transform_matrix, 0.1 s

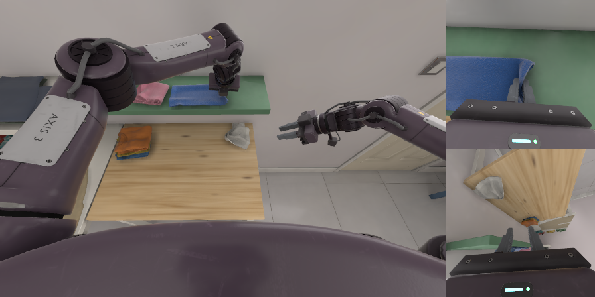R 504 -226 338, 25 70 -67, -94 34 0, 32. L 693 -1 372, 50 7 -86, 0 -100 -8, 8. Base. Head 0 58. Camera 127 -4 835, 53 0 -85, 0 -100 0
right matrix: -0.231 -0.939 0.254 0.504 -0.630 0.343 0.696 -0.226 -0.741 0.001 -0.671 0.338; gripper: 0.032
left matrix: 0.863 -0.003 0.504 0.693 -0.044 -0.997 0.069 -0.001 0.503 -0.081 -0.861 0.372; gripper: 0.008
base: 0.000 0.000 0.000
head: -0.001 1.013

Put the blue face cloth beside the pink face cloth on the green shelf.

right matrix: -0.230 -0.939 0.255 0.503 -0.631 0.343 0.696 -0.226 -0.741 -0.001 -0.671 0.339
left matrix: 0.864 -0.003 0.503 0.692 -0.018 -1.000 0.024 0.001 0.503 -0.030 -0.864 0.379; gripper: 0.007
